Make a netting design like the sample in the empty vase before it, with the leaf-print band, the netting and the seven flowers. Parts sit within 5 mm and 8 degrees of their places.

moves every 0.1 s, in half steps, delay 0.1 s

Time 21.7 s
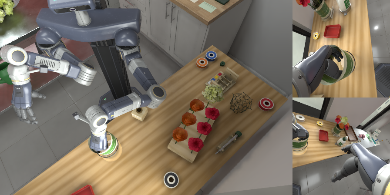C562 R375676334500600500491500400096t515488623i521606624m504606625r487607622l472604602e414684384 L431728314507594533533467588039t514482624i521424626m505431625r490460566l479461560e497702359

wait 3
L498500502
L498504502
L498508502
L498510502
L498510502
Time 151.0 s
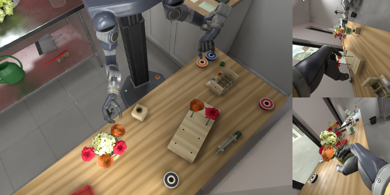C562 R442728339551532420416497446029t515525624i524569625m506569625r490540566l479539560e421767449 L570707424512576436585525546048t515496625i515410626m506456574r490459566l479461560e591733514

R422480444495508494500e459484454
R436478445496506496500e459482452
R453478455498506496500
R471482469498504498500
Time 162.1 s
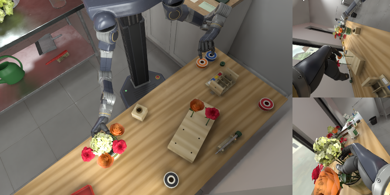C562 R435729309547522415413497451021t515529625i524564625m507564626r490541566l479540559e414760430 L570707424512576436585525546048t515496625i515410626m506456574r490459566l479461560e591733514

R498504502l500499500
R498504502
hold
hold
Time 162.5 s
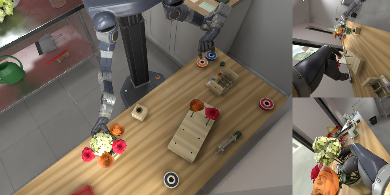C562 R435729309547522415413497451021t515529625i524564625m507564626r490540566l479539559e415760431 L570707424512576436585525546048t515496625i515410626m506456574r490459566l479461560e591733514

hold
R498496502l501500501
R498492502
R498488500
R500486500l500500499
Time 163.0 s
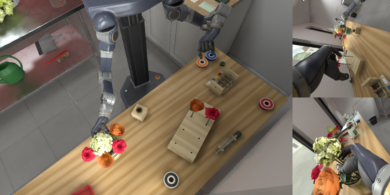C562 R435728309548521415413497451021t515529625i524564625m507564626r490541566l479539560e414760430 L570707424512576436585525546048t515496625i515410626m506456574r490459566l479461560e591733514

R500488502
R498492502
R498494502
hold
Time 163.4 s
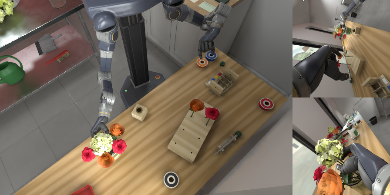C562 R435727309548521415413497451021t515529625i524564625m507564626r490540566l479539559e414759429 L570707424512576436585525546048t515496625i515410626m506456574r490459566l479461560e591733514

hold
R498500502
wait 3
Rt500496500i500505500m500505500
hold
hold
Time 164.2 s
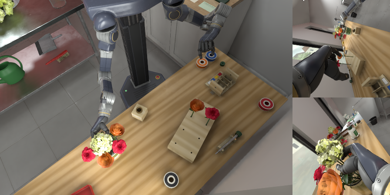C562 R435727309548521415413497451028t515526625i524568625m507569626r490540566l479539559e414759429 L570707424512576436585525546048t515496625i515410626m506456574r490459566l479461560e591733514

hold
hold
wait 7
R493496511
R485494528e492506519
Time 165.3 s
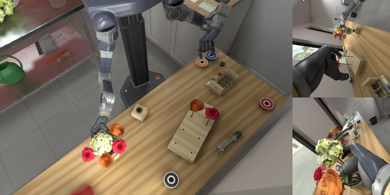C562 R434726311547521415413497451029t515525625i524569625m507569626r490540566l479539559e414759430 L570707424512576436585525546048t515496625i515410626m506456574r490459566l479461560e591733514

R475488545500498500500
R470482558500496500500
R475470567500492502500
R488452572503482506500
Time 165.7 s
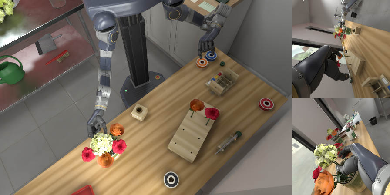C562 R429721324551522417415496447029t515525625i524569625m507569626r490540566l479539559e413762438 L570707424512576436585525546048t515496625i515410626m506456574r490459566l479461560e591733514

R513440565503474510500e462490504
R544434550503468512500
R567438529505466512500
R585444509505466512500
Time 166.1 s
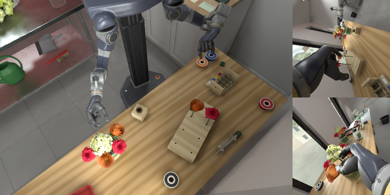C562 R440708334567530432431492428029t515525625i524569625m507569626r490540566l479539559e404758434 L570707424512576436585525546048t515496625i515410626m506456574r490459566l479461560e591733514

R590452494503470510500
R583464489503476508500e483452431
R567476489503482506500e490460449
R544484493500490504500e500476466
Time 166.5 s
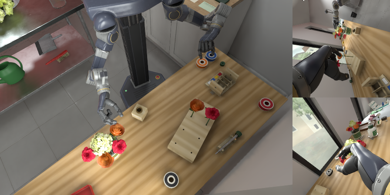C562 R457702332575535444444490418029t515525625i524569625m507569626r490540566l479539559e400748420 L570707424512576436585525546048t515496625i515410626m506456574r490459566l479461560e591733514

R522492498500496500500
hold
R500498502
R498498502
hold
Rt500498500i500502501m499499499
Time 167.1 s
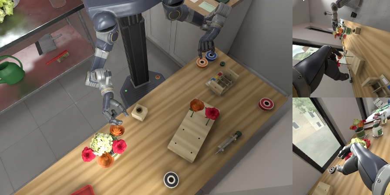C562 R460701331576535445445490417029t515525625i524569625m507569626r490540566l479539559e401747417 L570707424512576436585525546048t515496625i515410626m506456574r490459566l479461560e591733514

Rt500491501i499511502m499491494
Rt500478501i497524501m498478477
Rt500472500i494528499m499477462
Rt500472497i495524497m498486462
Ri496515497m501495472
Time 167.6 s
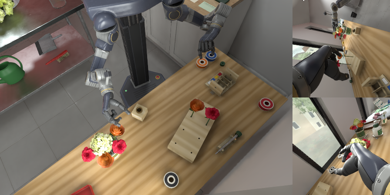C562 R460701331576535445445490417060t515497625i519599626m504544588r490540566l479539559e401747417 L570707424512576436585525546048t515496625i515410626m506456574r490459566l479461560e591733514

Ri498507498m501500488
Ri497502499m501499494
hold
R511504505500496502500t500513501i498492501
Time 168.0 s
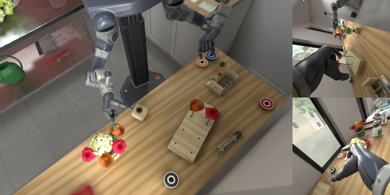C562 R460701331576535445445490417071t515488623i517605624m506544575r490540566l479539559e401747417 L570707424512576436585525546048t515496625i515410626m506456574r490459566l479461560e591733514

R529512509500488504500t500516500i499489502
R548522513503478508500t500515498i500488501
R564528517503472510500t500511492i500488493e499494494
R572530518503468510500t501512484i500489490e499490488
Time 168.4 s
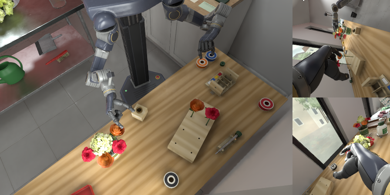C562 R470705334581540458458489410045t515506621i515590625m506543575r490540566l479539559e401747417 L570707424512576436585525546048t515496625i515410626m506456574r490459566l479461560e591733514

R574532516505468512500t501510486i501488483e502488484
R576532516503468512500t501511490i501490488e506486479
R578534516503466512500t500510496i501490493
R580536514505466512500t500503499i500499498
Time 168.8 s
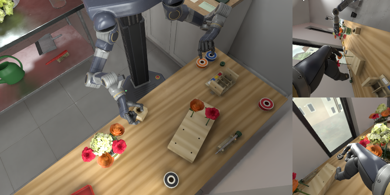C562 R485713338585548477480489403027t517518607i516577609m506543575r490540566l479539559e402744413 L570707424512576436585525546048t515496625i515410626m506456574r490459566l479461560e591733514

R582534513505468510500t500502499i500497499m500500498r500500499
R584536513503468510500t500501500i500496500m500501500r500500501
R584536513503468512500r500500501e526472461
R586538511503468512500m500500501e530466459
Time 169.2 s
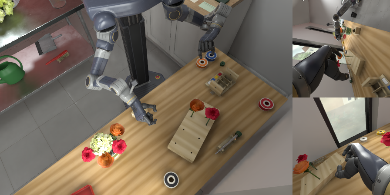C562 R506722342583556503509492401020t517523607i517571608m506544574r490540566l479539559e407739405 L570707424512576436585525546048t515496625i515410626m506456574r490459566l479461560e591733514

R586536511505468510500t500500499i500498499
R586536511505468510500t501503499i501496498m500500498r500500498l500500499
R586536511503468512500t500499500i500499500m500500499r500500499l500500501
R577534510503470510500t500502500i500497500m500500499r500500499l500500499
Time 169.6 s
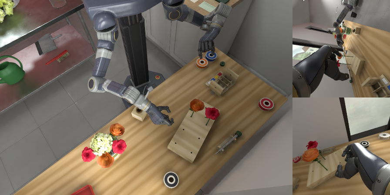C562 R526731345574563525534497406017t517524606i517568607m506544573r490540565l479539559e418732397 L570707424512576436585525546048t515496625i515410626m506456574r490459566l479461560e591733514

R563528509503474508500t500500501i500502501m500500501r500500501l500500501
R547520507503480508500t500501500
R533512507500488504500
R517508504500494502500
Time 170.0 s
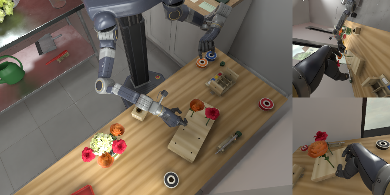C562 R536736346566566537548501412017t517525606i517569608m506544574r490540566l478539560e429728393 L570707424512576436585525546048t515496625i515410626m506456574r490459566l479461560e591733514

R504502502
hold
hold
hold
hold
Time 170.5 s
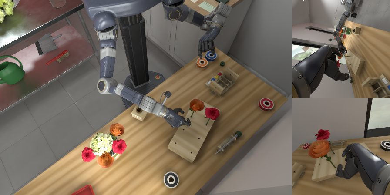C562 R538737347565566538549502413017t517525606i517570608m506544574r490540566l478539560e430728393 L570707424512576436585525546048t515496625i515410626m506456574r490459566l479461560e591733514

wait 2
R513500511t500501500i500499500e506494497
R530502519t500504499i500496499m500500499r500500499l501500499e516494496
R537502524t500501500i500499500m500500501r500499500l501500500e522496498
R533502523t500503499i500497499m500500499r500500499l500500499e522498498
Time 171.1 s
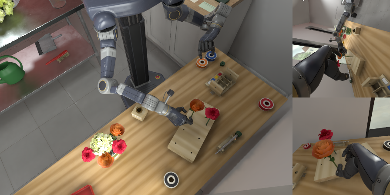C562 R544737350565566538549502413014t517527606i517568607m506544574r490540566l479539559e432727392 L570707424512576436585525546048t515496625i515410626m506456574r490459566l479461560e591733514

R528500519t500499500i500499500m500500501r500500501l500501500e520496498
R524500516t500502499i500496499m500500499r500501499l500501499
R520500514t500500501i500500501m500500501r500500501l500500501
R513500511t500501500i500498500m501500500r500500499l500499500
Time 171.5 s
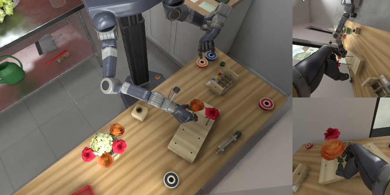C562 R549738353565566538549502413011t517528605i518565607m506543573r490540565l479540559e436727392 L570707424512576436585525546048t515496625i515410626m506456574r490459566l479461560e591733514

R507498507t501499501i500501501m500500501r500500501l500500501
Ri500501500
hold
hold
hold
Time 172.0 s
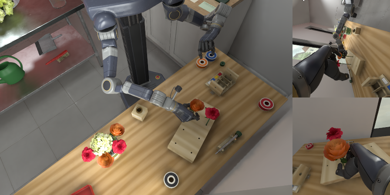C562 R551738354565566538549502413013t518527606i517567608m506543574r490540566l478539560e437727392 L570707424512576436585525546048t515496625i515410626m506456574r490459566l479461560e591733514

hold
R496498500
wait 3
Rt500505500i501495500
hold
hold
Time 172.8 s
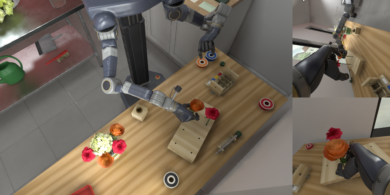C562 R550738354565566538549502413008t518531606i518563608m506543574r490540566l478539560e437727392 L570707424512576436585525546048t515496625i515410626m506456574r490459566l479461560e591733514

Ri500495500
Rt500501500i500495500
Rt500501500i500495500
Rt500503500i501495500
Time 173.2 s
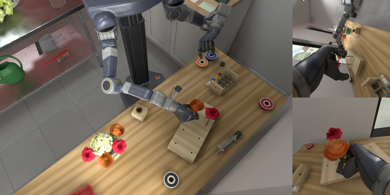C562 R550738354565566538549502413003t518533606i518558608m506543574r490540566l478539560e437727392 L570707424512576436585525546048t515496625i515410626m506456574r490459566l479461560e591733514

Rt500503500i501495500
Rt500504500i501495500
Ri500496500
Rt500500499i500499499
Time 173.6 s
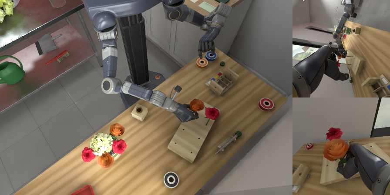C562 R550738354565566538549502413000t518536607i519554609m506543574r490540566l478539560e437727392 L570707424512576436585525546048t515496625i515410626m506456574r490459566l479461560e591733514

Rt500502497i500497497m500500498r500500498l501500498
Rm500500497r500500497
Rt501504498i501496498m500500497l501500497
Rm500500497r500500497
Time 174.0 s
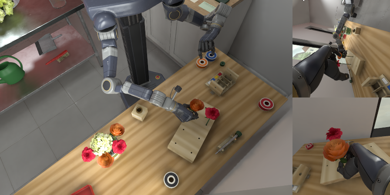C562 R550738354565566538549502413000t518536605i519553607m506543572r490540564l479539558e437727392 L570707424512576436585525546048t515496625i515410626m506456574r490459566l479461560e591733514

Rm500500497r500500497l500500498
Rt500503499m500500497r500500497l500500498
Rl501499500
Rl501499500
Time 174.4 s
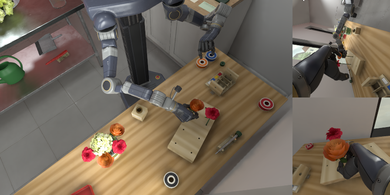C562 R550738354565566538549502413000t518536606i520553608m506544568r490540561l479539555e437727392 L570707424512576436585525546048t515496625i515410626m506456574r490459566l479461560e591733514

Rl501499500
Rl501499500
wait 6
R498472502
R498446500
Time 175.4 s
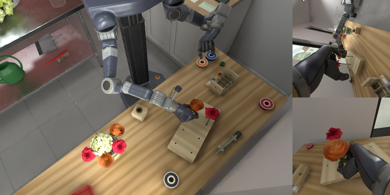C562 R550737354565566538549502413000t518536606i520553608m506543568r490540561l480538556e437726392 L570707424512576436585525546048t515496625i515410626m506456574r490459566l479461560e591733514

R498434500
R496436502
R484450504500504498500e491476489
R466464504500508498500
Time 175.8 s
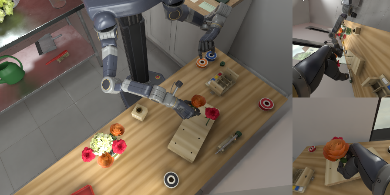C562 R550724354565566538549502413000t518536606i520553608m506543568r490540561l480538556e436720389 L570707424512576436585525546048t515496625i515410626m506456574r490459566l479461560e591733514

R436468503502510496500
R410468504502512496500
R398468503502514496500e421516515
R394468503502514496500e422512518
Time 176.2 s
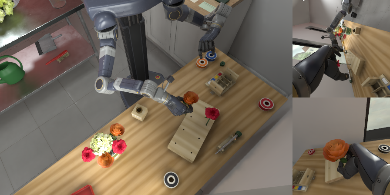C562 R535717354570564532541501409000t518536606i520553608m506543568r490540561l480538556e422722391 L570707424512576436585525546048t515496625i515410626m506456574r490459566l479461560e591733514

R394470501500512496500e426512522
R395470499500512496500e430512526
R395470499502512496500
R395472499502512496500
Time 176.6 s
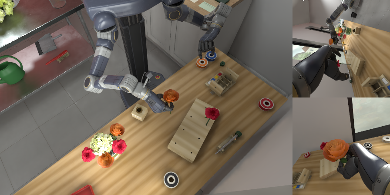C562 R510709353576561523530500405000t518536606i520553608m506543568r490540561l480538556e406725396 L570707424512576436585525546048t515496625i515410626m506456574r490459566l479461560e591733514

R393472497502512496500
R395472495502512496500e443504534
R394472491502514496500
R394474491502516496500
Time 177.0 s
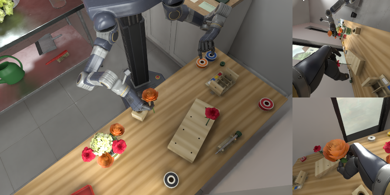C562 R489704352579559517521500402000t518536606i520553608m506543568r490540561l480538556e394727405 L570707424512576436585525546048t515496625i515410626m506456574r490459566l479461560e591733514

R396476489502516496500
R398476487500516496500e461500534
R396478485502516496500e463496534
R395478481502518496500e469498531
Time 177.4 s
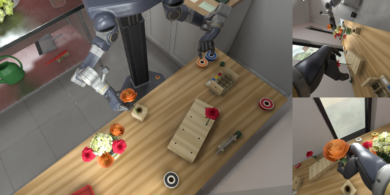C562 R463698348583555506507500400000t518536606i520553608m506543568r490540561l480538556e385728413 L570707424512576436585525546048t515496625i515410626m506456574r490459566l479461560e591733514

R399480477501520494500e473498527
R400484472501520494500e476498525
R402486468501522494500e480496522
R403488462501526494500e484496518
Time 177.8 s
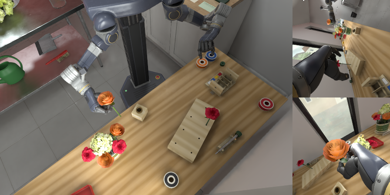C562 R441694341586551493491501400000t518536606i520553607m506543568r490540561l480538556e380728418 L570707424512576436585525546048t515496625i515410626m506456574r490459566l479461560e591732514

R407494454499528492500e489498511
R414500447499530492500e493498507
R423510438501532492500e500500502
R432520433501534490500e506504497
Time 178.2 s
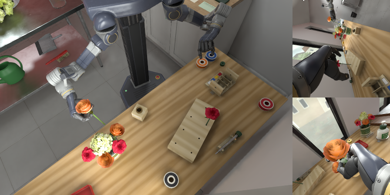C562 R424694330585547476472503404000t518536606i520553607m506543568r490540561l480538556e378727420 L570707424512576436585525546048t515496625i515410626m506456574r490459566l479461560e591732514

R451532439501532490500
R467540453501528492500
R483536474502518496500
R495526490500510498500
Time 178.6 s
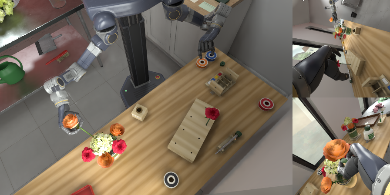C562 R413702316581542458451507413000t518536606i520553607m506543568r490540561l480538556e381731420 L570707424512576436585525546048t515496625i515410626m506456574r490459566l479461560e591733514

R500514498
hold
hold
hold
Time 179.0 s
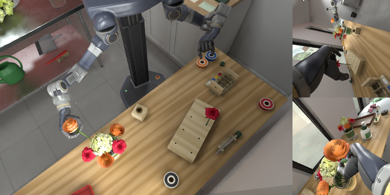C562 R413704315580541457450507414000t518536606i520553607m506543568r490540561l480538556e381733421 L570707424512576436585525546048t515496625i515410626m506456574r490459566l479461560e591733514

hold
R500498504
hold
hold
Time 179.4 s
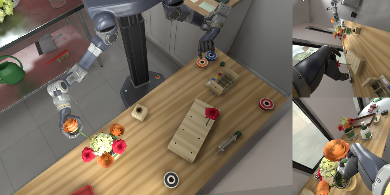C562 R413704315580541457450507414000t518536606i520553607m506543568r490540561l480538556e381733421 L570707424512576436585525546048t515496625i515410626m506456574r490459566l479461560e591733514

hold
R500498502
R502498502
hold
hold
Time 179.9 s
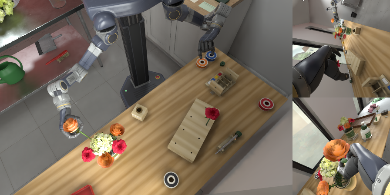C562 R414704315580541457450507414000t518536606i520553607m506543568r490540561l480538556e381733421 L570707424512576436585525546048t515496625i515410626m506456574r490459566l479461560e591733514

hold
R506516501502502500500
R510538499504502502500
R514550499504500502500
R516556498e513526513
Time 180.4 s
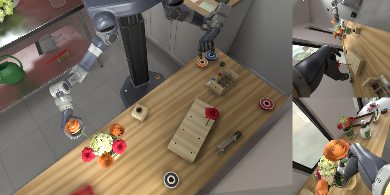C562 R415709315580543457449508414000t518536606i520553607m506543568r490540561l480538556e383736422 L570707424512576436585525546048t515496625i515410626m506456574r490459566l479461560e591733514

R518560496e514530517
R516562496500502500500e520532516
R516560498e522532516
R514556499500500498500e522528516
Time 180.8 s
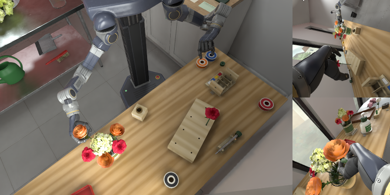C562 R419725314579543457449509415000t518536606i520553607m506543568r490540561l480538556e387743426 L570707424512576436585525546048t515496625i515410626m506456574r490459566l479461560e591732514

R510548499500500496500e520524514
R504538502499500494500e515520512
R502530502499502492500
R500522502499502492500
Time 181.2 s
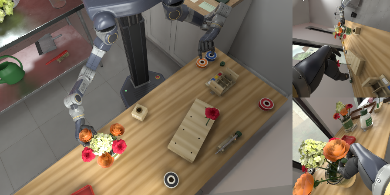C562 R421733313581540457449510415000t518536606i520553607m506543568r490540561l480538556e391748429 L570707424512576436585525546048t515496625i515410626m506456574r490459566l479461560e591733514

R500516502497500494500
R500514502498500496500
R500508502
R498502502
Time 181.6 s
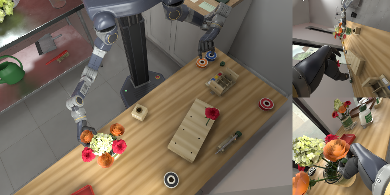C562 R421737313582536456449511415000t518536606i520553607m506543568r490540561l480538556e393750430 L570707424512576436585525546048t515496625i515410626m506456574r490459566l479461560e591733514

hold
hold
Rt500502499i500498499l500499500
Rt500501500i500499500l500499500
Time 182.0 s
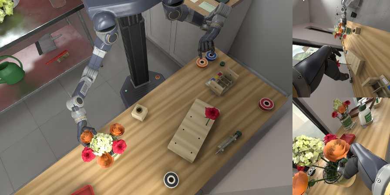C562 R421737313582536456449511415000t518536606i520553607m506543568r490540561l480538556e393750430 L570707424512576436585525546048t515496625i515410626m506456574r490459566l479461560e591733514

Rt500499500i500501500l500501500
Rt500498500i500502500l500501500
Rt500496500i500503500
Rt500495500i500504500
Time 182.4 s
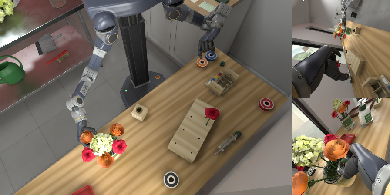C562 R421737313582536456449511415000t517534606i519554608m506543568r490540560l479538556e393750430 L570707424512576436585525546048t515496625i515410626m506456574r490459566l479461560e591733514

Rt499489501i498514500m500500503r500500502l500500502
Rt500492502i498513500m500500504
Rt500495501m500500505
Ri499504500r500500502l500500501
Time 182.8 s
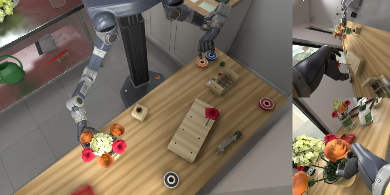C562 R421737313582536456449511415017t517524607i518568608m506543572r490540562l479538557e393750430 L570707424512576436585525546048t515496625i515410626m506456574r490459566l479461560e591733514

Rt500500499m500500502l500501501
Rr500500502
Rr500500502l500501501
Rr500500502l500500501
R498500502
R485502512
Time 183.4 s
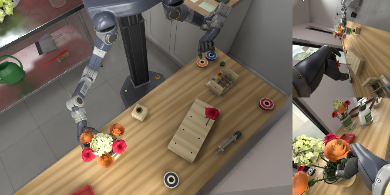C562 R421737313582536456449511415017t517524606i517570608m506543574r490540565l478539559e393750430 L570707424512576436585525546048t515496625i515410626m506456574r490459566l479461560e591733514

R468506524
R453506533500500502500
R446504542501498506500
R451490553501498510500e484502534
